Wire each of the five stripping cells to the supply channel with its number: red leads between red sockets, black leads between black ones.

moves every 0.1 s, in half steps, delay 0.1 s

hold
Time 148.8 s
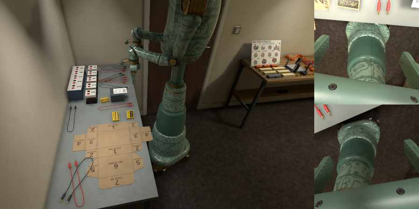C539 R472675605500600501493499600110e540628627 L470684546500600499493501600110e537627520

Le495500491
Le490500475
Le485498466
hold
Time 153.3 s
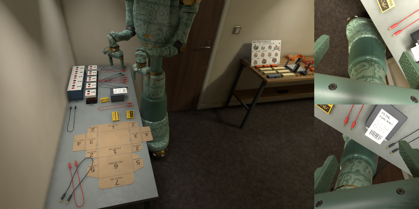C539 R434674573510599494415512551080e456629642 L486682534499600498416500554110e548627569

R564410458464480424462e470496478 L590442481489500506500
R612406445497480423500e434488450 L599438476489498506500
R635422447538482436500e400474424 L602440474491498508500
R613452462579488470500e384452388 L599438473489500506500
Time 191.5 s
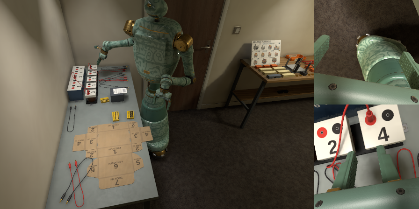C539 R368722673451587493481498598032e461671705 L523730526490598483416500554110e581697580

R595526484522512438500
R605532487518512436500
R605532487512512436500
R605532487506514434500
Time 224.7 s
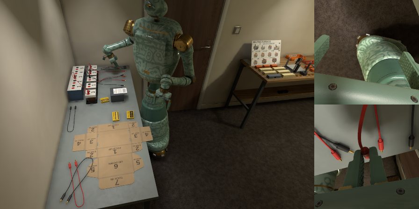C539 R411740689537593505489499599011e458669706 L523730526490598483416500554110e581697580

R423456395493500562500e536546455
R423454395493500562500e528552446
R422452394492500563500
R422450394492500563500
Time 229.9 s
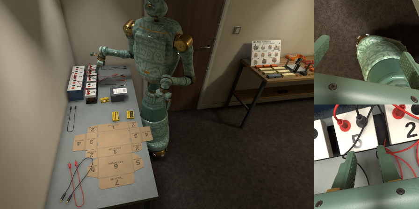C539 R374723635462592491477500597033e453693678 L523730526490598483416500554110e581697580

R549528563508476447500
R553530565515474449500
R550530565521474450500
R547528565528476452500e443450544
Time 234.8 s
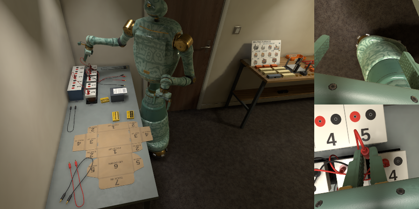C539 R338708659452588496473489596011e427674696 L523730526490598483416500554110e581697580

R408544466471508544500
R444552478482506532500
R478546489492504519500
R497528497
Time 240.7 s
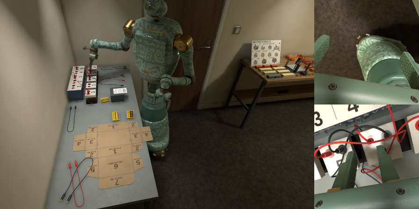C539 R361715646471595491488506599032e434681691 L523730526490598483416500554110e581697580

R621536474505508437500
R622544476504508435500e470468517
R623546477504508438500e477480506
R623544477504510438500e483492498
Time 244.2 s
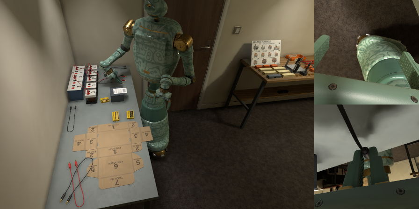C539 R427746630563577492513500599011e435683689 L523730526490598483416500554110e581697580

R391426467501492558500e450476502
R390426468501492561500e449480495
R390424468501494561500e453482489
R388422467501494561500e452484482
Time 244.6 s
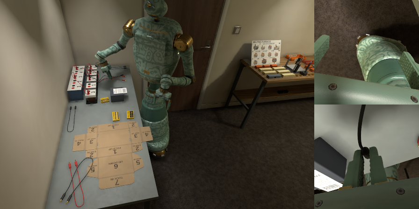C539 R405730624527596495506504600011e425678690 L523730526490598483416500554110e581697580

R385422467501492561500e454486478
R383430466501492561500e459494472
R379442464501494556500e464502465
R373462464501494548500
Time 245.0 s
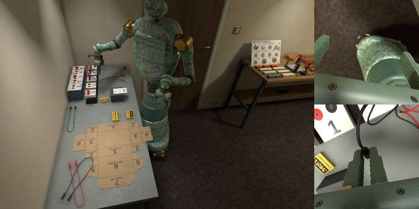C539 R381714617483599496499504600011e415675685 L523730526490598483416500554110e581697580

R367482463500494544500
R366492462500494541500
R367498463500494541500
R381522468500494541500
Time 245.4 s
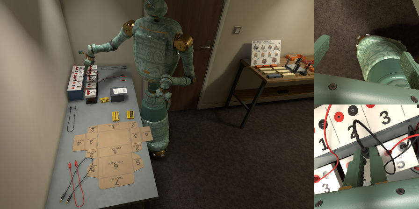C539 R354708609453588495494502600011e408676676 L523730526490598483416500554110e581697580

R402548471500494541500e490504478
R442560483500496531500e500508487
R478554492500496516500
R499534498499498506500
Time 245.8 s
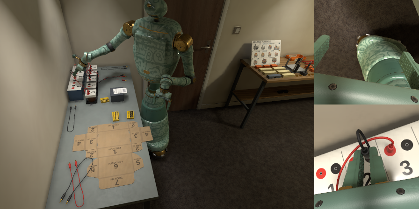C539 R333716603432573494491500600011e405677670 L523730526490598483416500554110e581697580

hold
hold
hold
R500502500
hold
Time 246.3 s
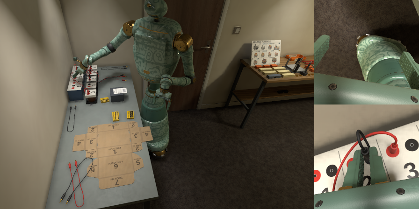C539 R333720603430571493490500600011e406678670 L523730526490598483416500554110e581697580

hold
R500506503
R500514503
R498516501
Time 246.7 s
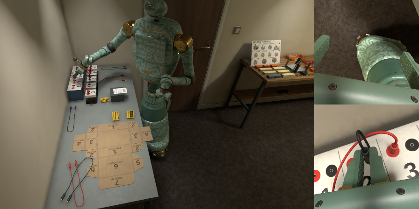C539 R333720603430571493490500600011e406678670 L523730526490598483416500554110e581697580

R500512500
R500508500
R500510500
hold
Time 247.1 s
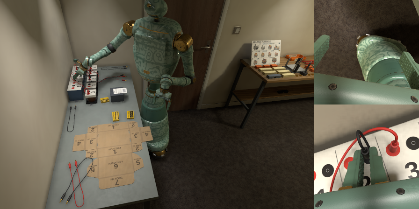C539 R332723603430571493490500600011e407678669 L523730526490598483416500554110e581697580

hold
hold
R500516500
R500530500
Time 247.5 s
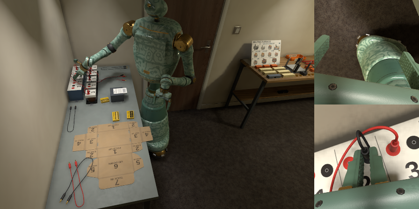C539 R333724603430571493490500600011e407679669 L523730526490598483416500554110e581697580

R500532500
R498532501
R498530501
R498528501
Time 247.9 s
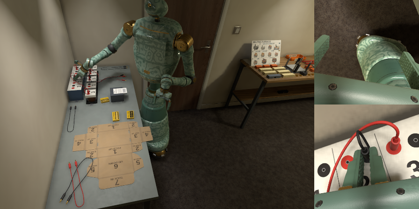C539 R333726603428569493490500600011e408680668 L524730526490598483416500554110e581697580

R498520501
R500512500
R500506500
R500502500
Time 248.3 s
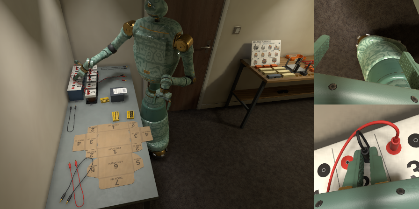C539 R333726603429570493490500600011e408680668 L523730526490598483416500554110e581697580

hold
hold
R500502500500500497521
hold
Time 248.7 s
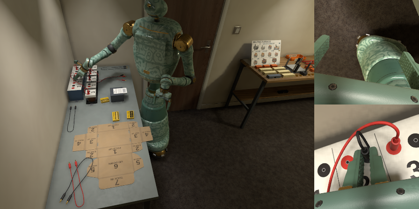C539 R332726603430571493490500600011e408680668 L523730526490598483416500554110e581697580

hold
R501500502
R504496502
R524480504
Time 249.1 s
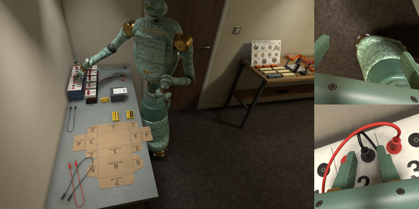C539 R333727603430572494490500600032e408680668 L523730526490598483416500554110e581697580

R550464508
R578456527501500489500e521490548
R594456550504498473500
R596468574509496457500
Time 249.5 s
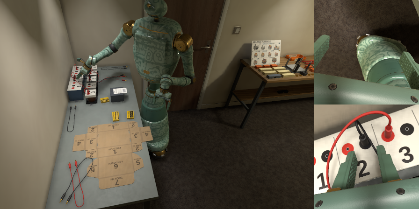C539 R342720605432573494490500600032e411679674 L523730526490598483416500554110e581697580

R594484591510496446500
R594492597511496440500
R596496597512496439500
R603512592512496439500
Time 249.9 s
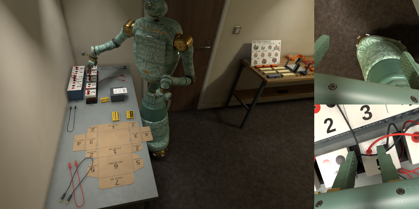C539 R362716623462592497487498599032e415672689 L523730526490598483416500554110e581697580

R606530587512496439500
R609540584512496439500e526470541
R609542581511496440500e526476535
R610544578511496440500e524478530
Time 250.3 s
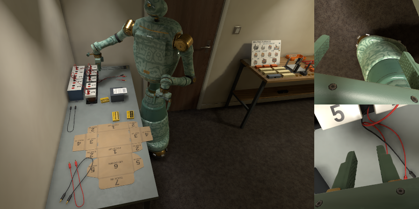C539 R383721641503600504482497598032e420664700 L523730526490598483416500554110e581697580

R611544580511496440500e519480523
R610542578511496440500e517484517
R606544577510496443500e516496510
R596558571509496451500e521514501
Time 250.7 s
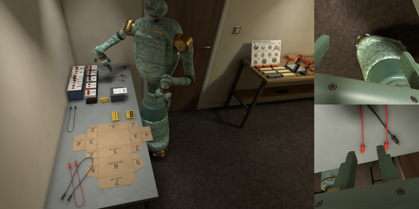C539 R406730657543589511478498597032e425660705 L523730526490598483416500554110e581697580

R584570563507498461500e528532493
R561560546504498473500
R540542530503498485500
R519520513
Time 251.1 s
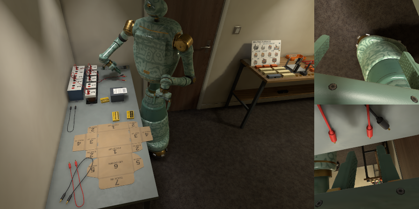C539 R423743670567572517476500597032e430665704 L523730526490598483416500554110e581697580

hold
R500500500
hold
hold
hold
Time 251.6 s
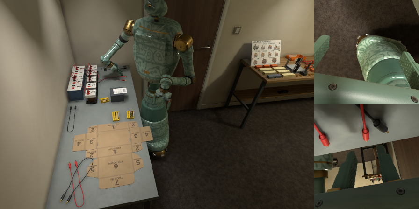C539 R426746672569571518475500597032e432667704 L523730526490598483416500554110e581697580

R499500498
hold
hold
R498500501
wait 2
R514514504500510500488
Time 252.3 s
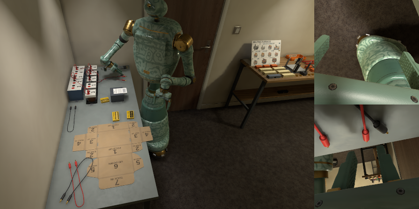C539 R425746672569571518475500597032e431667703 L523730526490598483416500554110e581697580

R525530508500518500500
R528540509500518500500
R519540505500512500500e531530485
R510532502
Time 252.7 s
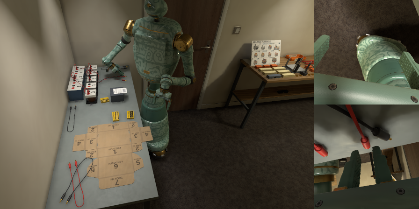C539 R430752673570570510485500599020e436670703 L523730526490598483416500554110e581697580

R502520499
R500510500
hold
hold
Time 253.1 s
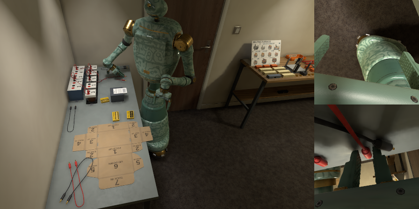C539 R430756673571570509487500599020e439673701 L523730526490598483416500554110e581697580

hold
R500502500500500500480
hold
R500500500
hold
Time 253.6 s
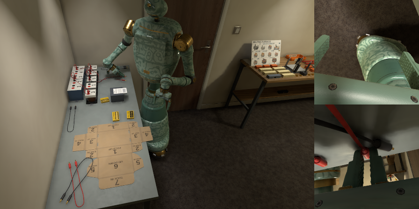C539 R430756674571570510487500599011e439673701 L523730526490598483416500554110e581697580

hold
hold
R493468495500500503500
R483438485499500508500
R454426462497502525500e488456530
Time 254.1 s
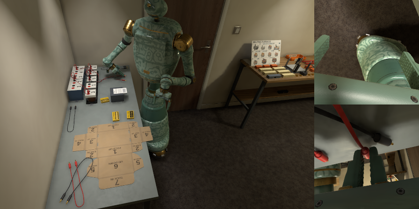C539 R429752673569572510487500599011e438672702 L523730526490598483416500554110e581697580

R426430437494502541500e489470519
R409432422495500551500e485484507
R402434417494500553500e479492499
R400434418494502556500e475500492
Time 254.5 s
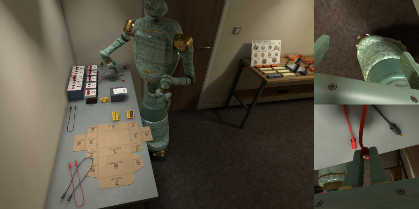C539 R414737660545589507487499599011e436665706 L523730526490598483416500554110e581697580

R400434418493502558500e473506486
R400434418493500558500e465510479
R400432418493500558500e456510471
R400432418493500555500e450510466
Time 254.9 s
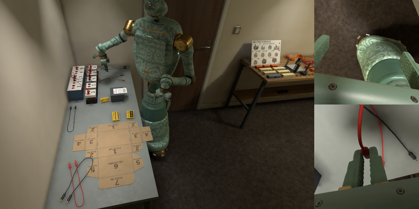C539 R393723643506600502488498599011e429665704 L523730526490598483416500554110e581697580

R399432417493500555500e443510458
R396446417493500549500e436512449
R394464413494500543500e433512436
R391480410496500537500e435514426
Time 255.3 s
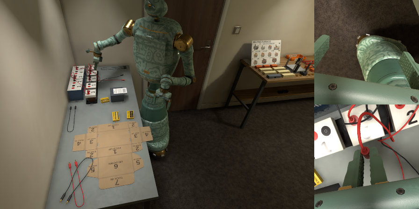C539 R372711625469595498489499599011e416667695 L523730526490598483416500554110e581697580

R390490409495500532500
R390494409495500532500
R394498411495500532500
R405522417495498535500
